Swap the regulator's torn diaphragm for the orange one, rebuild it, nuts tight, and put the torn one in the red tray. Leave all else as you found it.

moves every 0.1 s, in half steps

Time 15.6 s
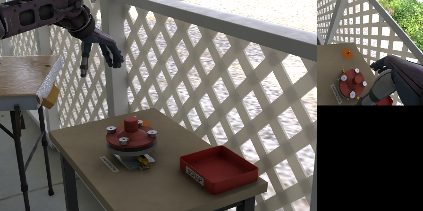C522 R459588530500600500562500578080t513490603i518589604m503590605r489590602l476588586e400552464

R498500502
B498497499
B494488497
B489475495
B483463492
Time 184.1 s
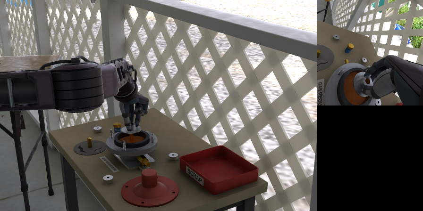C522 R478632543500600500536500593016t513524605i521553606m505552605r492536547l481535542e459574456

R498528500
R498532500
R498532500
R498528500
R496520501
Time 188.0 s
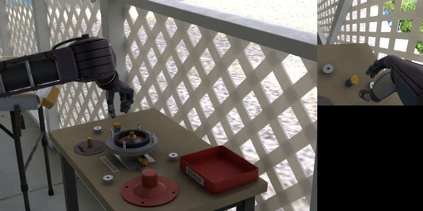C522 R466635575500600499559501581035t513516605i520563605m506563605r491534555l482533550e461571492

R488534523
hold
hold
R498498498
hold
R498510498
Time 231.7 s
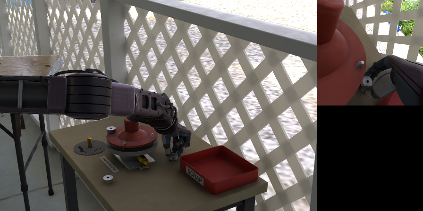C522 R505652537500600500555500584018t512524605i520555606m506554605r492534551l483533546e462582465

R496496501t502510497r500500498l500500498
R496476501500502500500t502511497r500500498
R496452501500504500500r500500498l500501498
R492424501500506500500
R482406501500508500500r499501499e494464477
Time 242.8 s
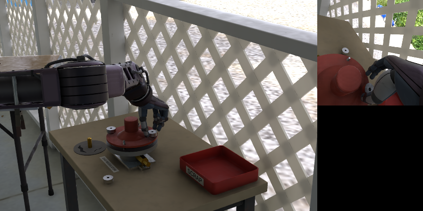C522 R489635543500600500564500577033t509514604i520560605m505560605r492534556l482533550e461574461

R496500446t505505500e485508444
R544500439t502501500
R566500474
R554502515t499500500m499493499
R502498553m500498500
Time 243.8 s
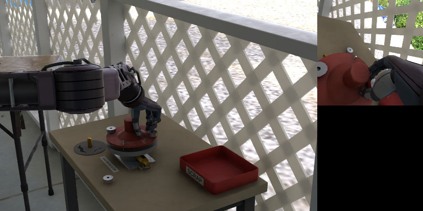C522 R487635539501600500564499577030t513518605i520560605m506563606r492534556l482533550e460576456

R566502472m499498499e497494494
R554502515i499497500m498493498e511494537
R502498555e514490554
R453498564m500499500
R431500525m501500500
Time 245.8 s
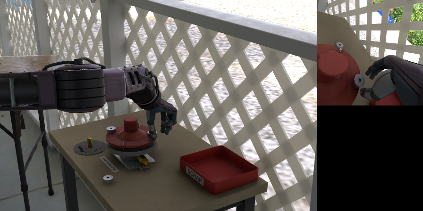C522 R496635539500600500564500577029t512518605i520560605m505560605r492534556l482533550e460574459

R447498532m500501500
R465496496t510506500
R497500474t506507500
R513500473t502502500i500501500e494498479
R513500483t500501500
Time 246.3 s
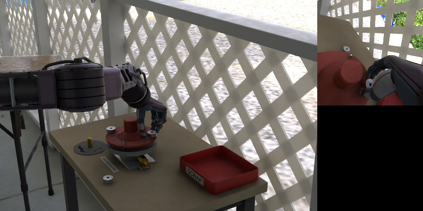C522 R490635539500600500564500577029t514519605i520560605m505560605r492534556l482533550e460575458

Rt499499500
R498498500
hold
hold
R498482500t500497500i500502500m500503500
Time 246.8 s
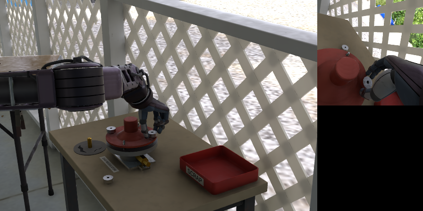C522 R491635538500600500564500577030t513518605i520561605m505561605r492534556l482533550e460574457

R497462505500502500500
R495442517500508500500i500502500
R490436534500512500500
R488446565500516500500
R484466588500518500500
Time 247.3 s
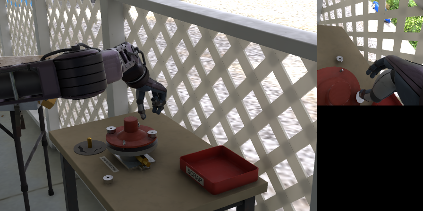C522 R490623546500600500570500571035t513515605i520563605m505563605r492534556l482533550e460569462

R483494605500520500500e508474610
R481518607500522500500
R482542599500522498500
R483560586500520498500
R488578567500520498500
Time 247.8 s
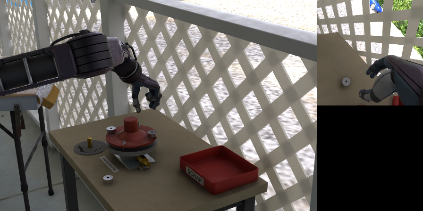C522 R486631570500600499581500558035t513515605i520563605m505563605r492534556l482533550e461568489

R489588551502520500500
R491584530502516500500e493544552
R494568513502512500500e494532536
R498540502e497518517
hold
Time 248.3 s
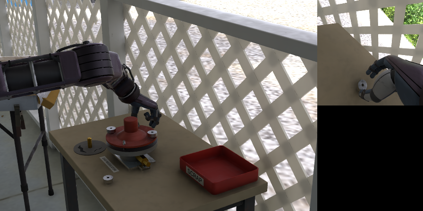C522 R485647575500600500587500549035t513515605i520563605m505563605r492534556l482533550e459577501

R498502498
hold
hold
R498510500
R498522498
R498528498
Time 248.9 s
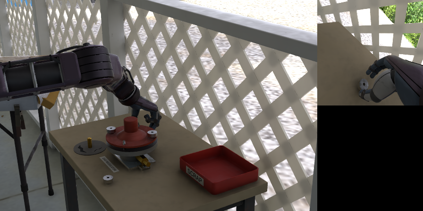C522 R485649575500600500587500549035t513515605i520563605m505563605r492534556l482533550e459578501

R498524498
R496514501
hold
hold
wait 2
Rt500506500i500496500m500494500
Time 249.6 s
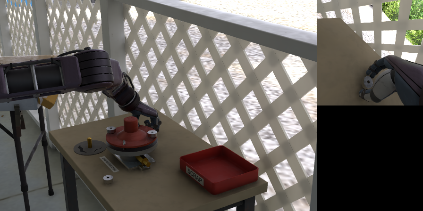C522 R485653575500600500587500549035t513515605i520563605m505563605r492534556l482533550e459580502

hold
Ri500496500
Rt500505500i500496500m500494500
Rt500504500i500496500m500494500
Rt500504500i500496500m500494500
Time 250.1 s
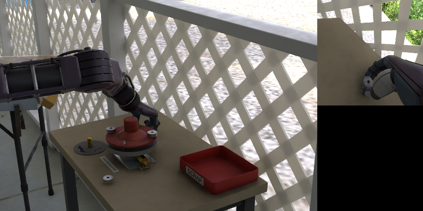C522 R485653575500600500587500549021t513522605i520557605m506556606r492534556l482533550e459580502

Rt500500499i500496500m500500499
Ri500496500
Ri500495500
Rt500505499i500500499m500496499
Rt500509499i499499499m500495499r500500498l500501498
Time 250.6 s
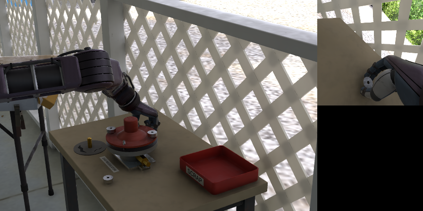C522 R485653575500600500587500549020t513521604i520553605m506555605r492534556l482533550e459580502

Rt501508499i499500499l501500498
Rt501508499i499498500r500500497
Rt500508498i500497499m499495498l501500498
Rt500509498i500496499r500500498
Rr500500498l500500498
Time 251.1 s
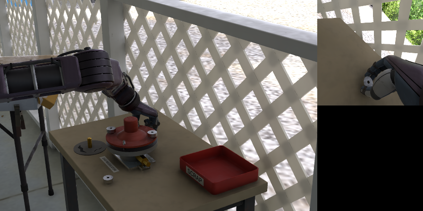C522 R485653575500600500587500549019t513523604i520554605m505554605r492533552l483533547e459580502

Rr500500498l500500498
hold
R498486498500504500500r500500498l500501498
R498462498500508500500
R497434492500518498500
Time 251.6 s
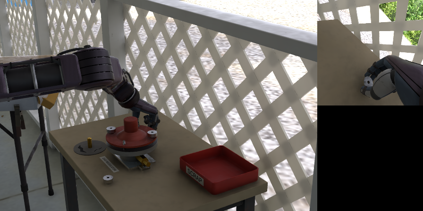C522 R485649575500600500589500546018t513523604i520554605m505554605r492533549l482534544e459579501

R495408483500528498500t500508498r500501499l500501499e499448484
R489398463500534500500e500438476
R486402444500536500500t500510497m500494498r500501499
R483424428500536500500t500511497i499496499
R482452424500532500500t500512497i499495499m500493498r499501499e501458451
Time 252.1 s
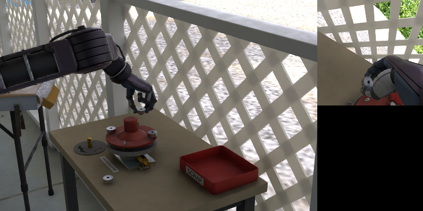C522 R483628564501600501598499520018t513523604i520554605m505554605r492534548l482535543e460567494

R484486438498524500500e499468464
R489514463498514500500e499486486
R493524485498508500500t500509498i499496499r500501499
R497516496t500508498i500497499m500494498
R498506498
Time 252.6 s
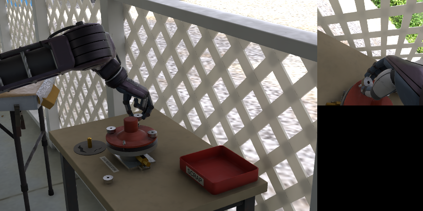C522 R481630557501600500599499511018t513523604i520553605m505554605r491536547l482535543e460564490

hold
hold
R498502500
R498506500
R496510501
R496512501
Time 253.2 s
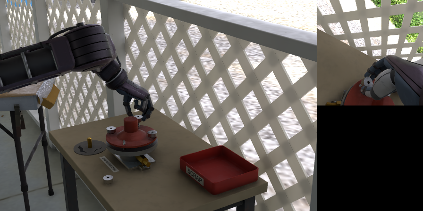C522 R481632557501600500599499511018t513523604i520553605m505554605r491536547l482535543e460564490

R496514501
R498512500
R498508500
hold
hold
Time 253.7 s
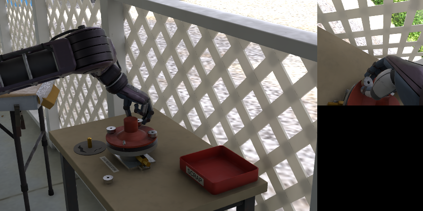C522 R481634557501600500599499511018t513523604i520553605m505554605r491536547l482535543e460566491

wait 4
R498498498
hold
hold
Rt500504499i499499500m500497499
Rt499500500i499500500m500499500
Rt500498500i500502500m500502500
Rt500496500i501504500m500504500
R496498499t500496500i501504500m500505500
hold
Rt500499500i500503500m500503500r500500501l500500501
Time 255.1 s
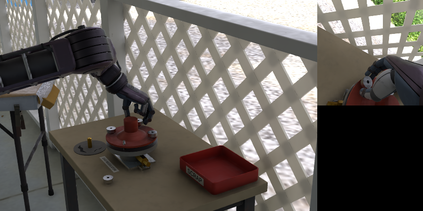C522 R481634557501600500599499511028t513518605i521558605m505559606r491536547l482535543e460566490

Rr500498505l500499504
Ri499502500r500499504
Rl500499502
Rr500500502l501499503
hold
hold
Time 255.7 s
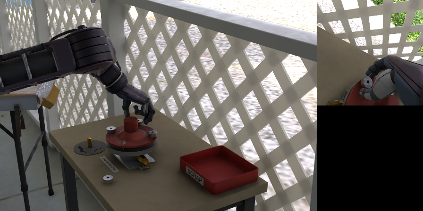C522 R481634557501600500599499511030t513518605i520560605m505561606r492534553l482533548e460566490

R497498507490500500500r500500502l500500502
R496498513482500499500
R495498517475500497500r500500502e482482556
R493498518475500497500e478478557
R483496517483500497500e479480551
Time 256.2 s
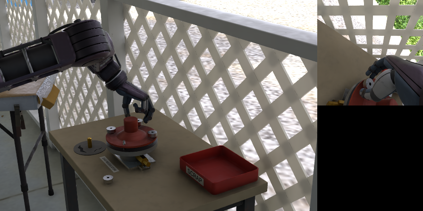C522 R481634559502599486599500511030t513518605i520560605m505561606r492534555l482533550e457563500

R472496511e482476534
R479496473e494470491
R498498435m500498499e509476448
R529500436m499494498e514492443
R547500471m499492498
